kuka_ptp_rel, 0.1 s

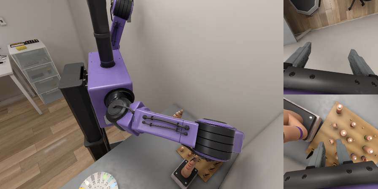R joints 115 46 26 87 111 72 -160, 467 -350 95, -27 13 -95, 46 89 0, 30. L joints 161 -17 -82 92 67 -128 -32, 250 499 598, 0 0 -100, 0 100 0, 94. Torso joints 787. Base. Camera 45 -566 816, 22 72 -66, 96 -28 1

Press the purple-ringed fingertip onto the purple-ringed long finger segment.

R: PTP_REL {A1 -0.50, A2 -0.18, A3 0.04, A4 -0.39, A5 0.27, A6 -0.30, A7 -0.14}
L: PTP_REL {A1 0.01, A2 -0.06, A3 0.02, A4 0.02, A5 0.02, A6 -0.04, A7 0.05}
